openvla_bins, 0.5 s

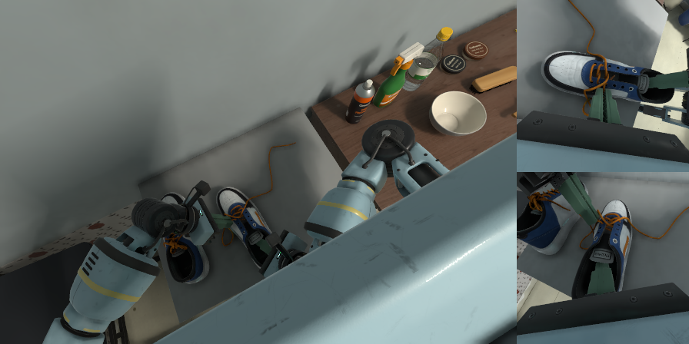R 9 186 637, -50 -9 86, 54 -81 22, 0. L -85 135 657, 59 21 78, 52 64 -56, 3. Base. Camera 744, -11 -33 -94

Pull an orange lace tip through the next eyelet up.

126 126 125 128 128 128 0 128 128 128 128 128 128 14 128 128 128
